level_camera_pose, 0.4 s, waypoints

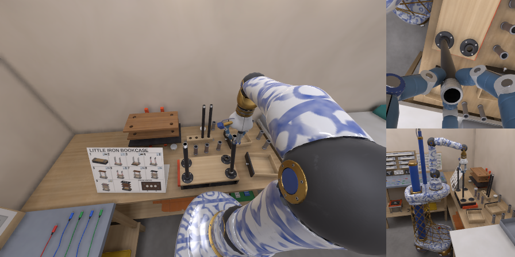R 181 438 363, 0 100 0, 14 0 99, 14, tips 0 -15 145, 12 8 144, -15 8 146. Base. Head -6 46. Camera 1609, 0 72 70, 100 0 0
R545610341500600500514500599014t500500500i500500500m500500500 B500500500 E500500

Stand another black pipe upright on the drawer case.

R546611341500600500514500599025t499528480i472480478m537477463
